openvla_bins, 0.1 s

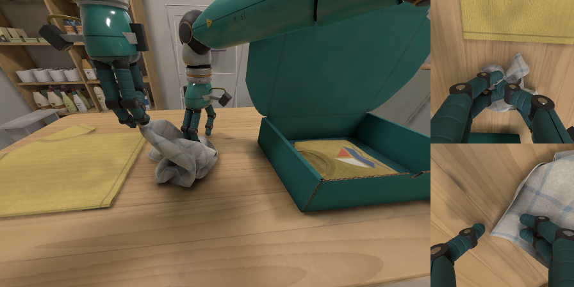R -38 -22 415, -1 84 55, -49 47 -73, 48, tips 0 -33 145, 12 32 147, -12 32 147. L -140 -49 264, 0 83 56, -10 -56 82, 0, tips 0 -1 142, 12 -7 149, -12 -1 142. Base. Head -6 34. Camera 236, 0 -82 -57

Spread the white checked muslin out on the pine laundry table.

128 129 129 128 128 128 98 128 128 128 128 128 128 128 128 128 128 128 128 128 128 128 0 128 128 128 128 128 128 128 128 128 128 128 128 128 128
